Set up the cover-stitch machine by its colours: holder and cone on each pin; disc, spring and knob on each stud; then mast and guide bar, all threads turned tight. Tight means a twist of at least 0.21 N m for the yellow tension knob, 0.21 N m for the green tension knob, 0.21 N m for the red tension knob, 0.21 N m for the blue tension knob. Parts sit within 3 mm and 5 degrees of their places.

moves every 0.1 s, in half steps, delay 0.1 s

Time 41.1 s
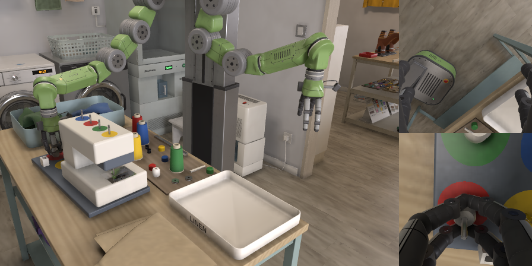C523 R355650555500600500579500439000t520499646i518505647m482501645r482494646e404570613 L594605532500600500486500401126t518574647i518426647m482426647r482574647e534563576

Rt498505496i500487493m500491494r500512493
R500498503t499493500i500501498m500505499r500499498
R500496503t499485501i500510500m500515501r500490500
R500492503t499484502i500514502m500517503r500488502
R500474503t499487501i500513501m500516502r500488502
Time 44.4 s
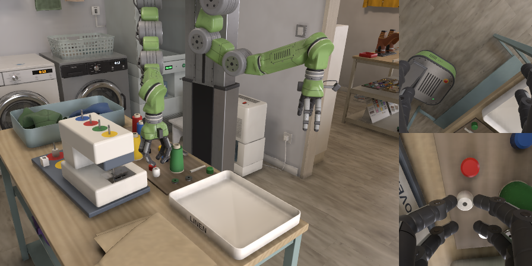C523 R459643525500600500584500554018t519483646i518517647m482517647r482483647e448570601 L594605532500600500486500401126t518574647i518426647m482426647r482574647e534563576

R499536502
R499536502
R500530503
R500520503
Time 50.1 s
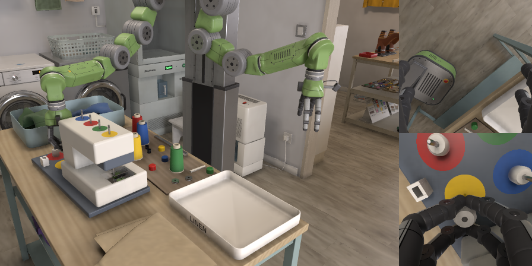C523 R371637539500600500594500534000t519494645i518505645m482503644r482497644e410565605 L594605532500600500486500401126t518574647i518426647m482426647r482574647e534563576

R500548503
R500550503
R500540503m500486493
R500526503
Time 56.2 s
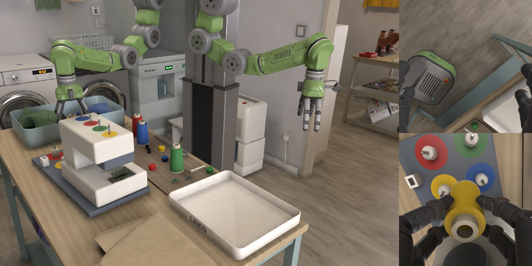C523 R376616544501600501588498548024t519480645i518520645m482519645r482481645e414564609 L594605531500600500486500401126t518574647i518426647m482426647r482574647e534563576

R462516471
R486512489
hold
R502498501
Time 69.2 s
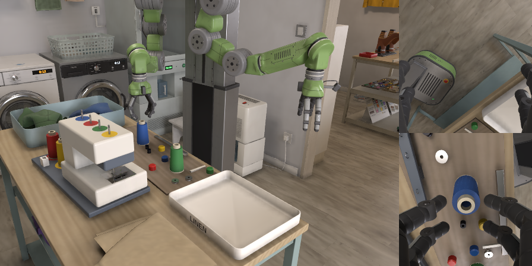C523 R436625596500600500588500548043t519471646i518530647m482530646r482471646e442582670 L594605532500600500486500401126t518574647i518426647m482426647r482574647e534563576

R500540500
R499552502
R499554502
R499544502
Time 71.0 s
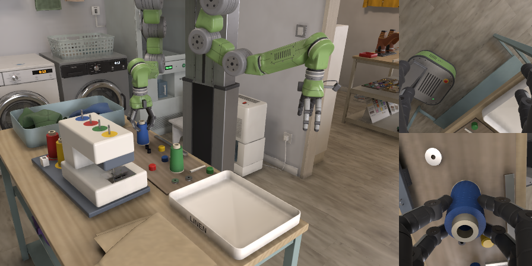C523 R436639596500600500588500548028t519478646i518522646m482521646r482479646e443586672 L594605532500600500486500401126t518574647i518426647m482426647r482574647e534563576

R475460480500498500500r500510497
R452454460500496500500t499508497i500488496m500490496r500511496
R429450442500490500500t499510497i500486495m500487496r500513496
R414448431500484500500t500511496i500484494m500486495r500515495
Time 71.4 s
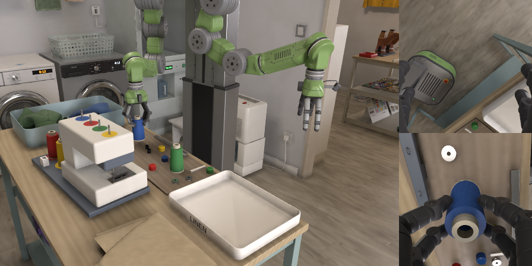C523 R430632591500600500587500549028t519478646i518522646m482521645r482479646e443585665 L594605532500600500486500401126t518574647i518426647m482426647r482574647e534563576

R408450423500482500500t500512496i500483494m500485495r500516495
R405454423502480501500
R401458423499480502500m500485495
R402466424499480502500
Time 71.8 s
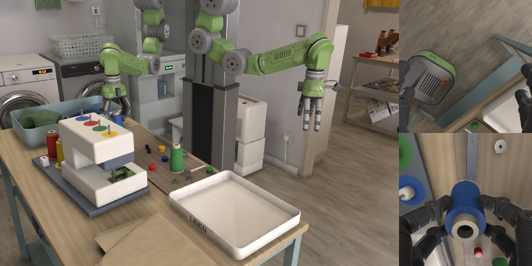C523 R408620572501600501579499562027t519478646i518522646m482521645r482479646e434578638 L594605532500600500486500401126t518574647i518426647m482426647r482574647e534563576

R410478430499484502500
R423490440499490502500
R449506461
R473516479498498503500
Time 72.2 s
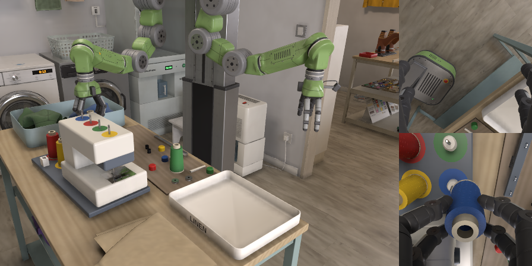C523 R390617557501600501572498569027t519478646i518522646m482521645r482479646e423572622 L593605532500600500486500401126t518574647i518426647m482426647r482574647e534563576

R491514495
R499506502
hold
hold
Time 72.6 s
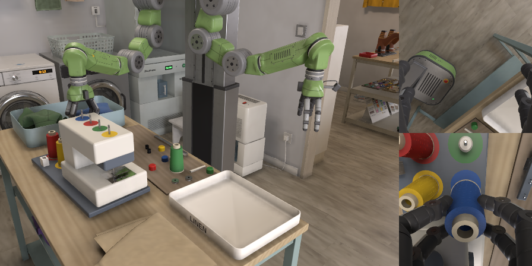C523 R388619555500600501572500570027t519478646i518522646m482521645r482479646e423573621 L594605532500600500486500401126t518574647i518426647m482426647r482574647e534563576

hold
hold
R500512503
R502526504
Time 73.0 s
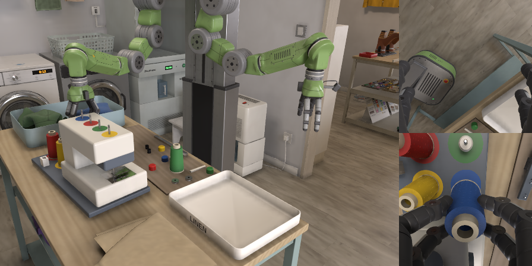C523 R388619555500600500572500570027t519478646i518522646m482521645r482479646e423573621 L594605532500600500486500401126t518574647i518426647m482426647r482574647e534563576

R502536504
R500544503
R500552503
R500552503
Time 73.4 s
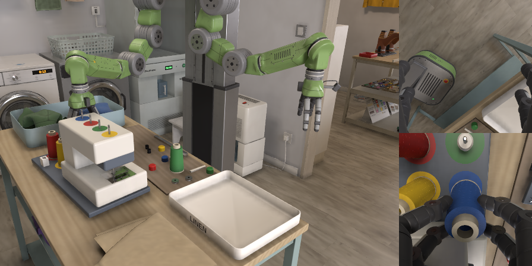C523 R388629555500600501572500570027t519478646i518522646m482521645r482479646e424577623 L594605532500600500486500401126t518574647i518426647m482426647r482574647e534563576

R499540502
R500524503
R500510503
hold
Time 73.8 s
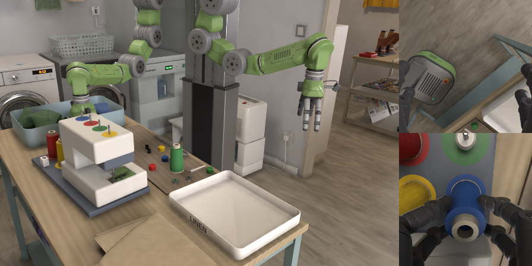C523 R388637555500600500572500570027t519478646i518522646m482521645r482479646e424579623 L594605532500600500486500401126t518574647i518426647m482426647r482574647e534563576

hold
hold
Rt500509497i500487496m500489497r500512496
Rt500503499i500496499m500496499r500504499
R499498504t500499500i500501500m500501500r500499500
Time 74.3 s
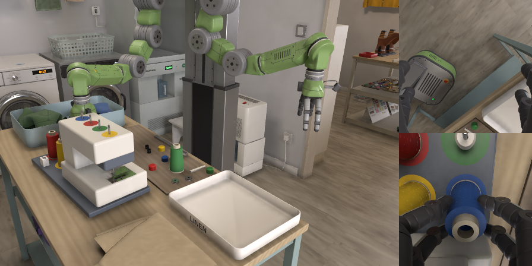C523 R388637555500600500572500570028t519478646i518522646m482522646r482479646e424579623 L594605532500600500486500401126t518574647i518426647m482426647r482574647e534563576

R499494504t500499500i500501500m500501500r500499500
R500476503t500498500i500501500m500501500r500498500
R500456503t500498500i500502500m500502500r500498500
R508434506t500495500i500505500m500505500r500495500
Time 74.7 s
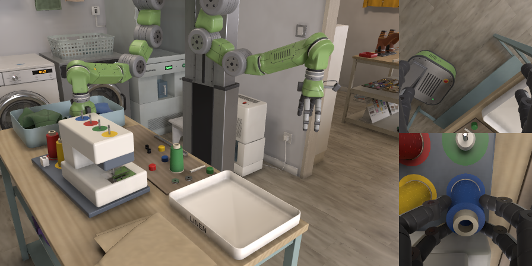C523 R388633555500600500572500570032t519476646i518524646m482523646r482477646e424578623 L594605532500600500486500401126t518574647i518426647m482426647r482574647e534563576

R521420512r500494500
R545424520t500496500i500504500m500504500
R569440528m500503501r500497501
R595464531t500499501
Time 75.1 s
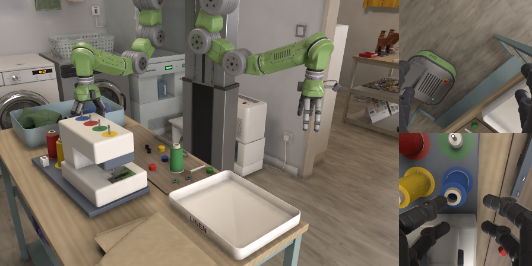C523 R397616559499600500572501569043t519471646i518529646m482529646r482471646e428575627 L594605532500600500486500401126t518574647i518426647m482426647r482574647e534563576

R613484527
R622498509e541496529 Le500502500
R627504487
R625508470
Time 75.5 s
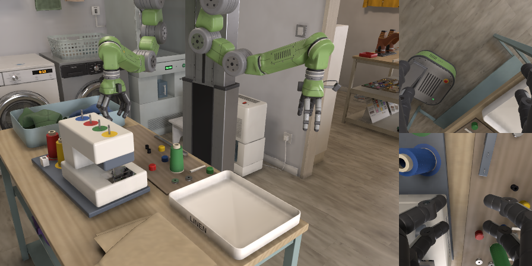C523 R419614561499600500572501569043t519470647i518530646m482530647r482470647e435575633 L594605532500600500486500401126t518574647i518426647m482426647r482574647e534564576

R622510458
R619510451
R619512445
R617512444
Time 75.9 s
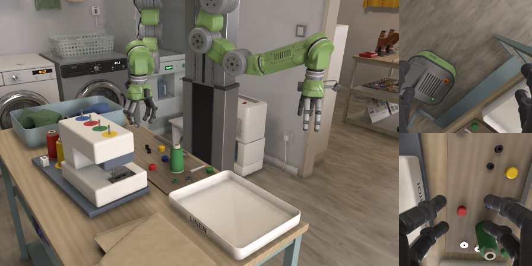C523 R449617550499600501572500569043t519470647i518530646m482530647r482470647e443575624 L594605532500600500486500401126t518574647i518426647m482426647r482574647e534564576

R614514444
R606520448
R596524455
R567526469
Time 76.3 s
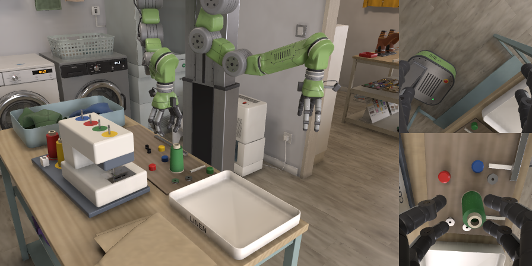C523 R470621540499600501572500570043t519470647i518530646m482530647r482470647e450574614 L594605532500600500486500401126t518574647i518426647m482426647r482574647e534564576

R539526482
R516516495
hold
hold
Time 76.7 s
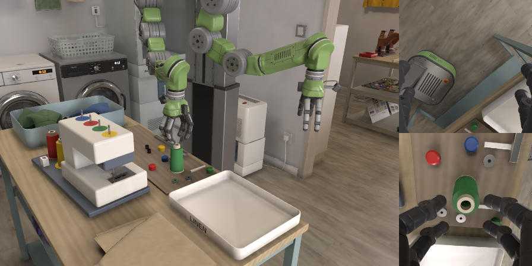C523 R477625536500600501572500570043t519470647i518530646m482530647r482470647e455573609 L594605532500600500486500401126t518574647i518426647m482426647r482574647e534564576

R500500503498500499500
hold
R500504503
R499520502
